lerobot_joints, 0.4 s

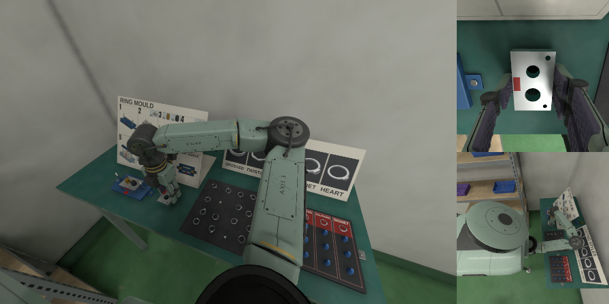R joints 5 101 -87 118 -79 87 114, 473 348 832, 0 0 -100, -1 -100 0, 48. Torso joints 599. Base. Head 20 42. Camera 235 29 1336, 70 25 -67, 34 -94 0
{"j1.pos": 5.2, "j2.pos": 101.3, "j3.pos": -87.3, "j4.pos": 118.2, "j5.pos": -78.9, "j6.pos": 87.1, "j7.pos": 113.6, "grip.pos": 40, "t1.pos": 599.4, "forward.pos": 0.0, "left.pos": 0.0, "turn_left.pos": 0.0, "pan.pos": 20.0, "tilt.pos": 41.9}

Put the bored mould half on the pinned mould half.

{"j1.pos": -1.4, "j2.pos": 103.6, "j3.pos": -80.4, "j4.pos": 108.9, "j5.pos": -74.0, "j6.pos": 94.4, "j7.pos": 91.4, "grip.pos": 31, "t1.pos": 598.8, "forward.pos": -0.1, "left.pos": -0.1, "turn_left.pos": 0.0, "pan.pos": 19.8, "tilt.pos": 41.8}
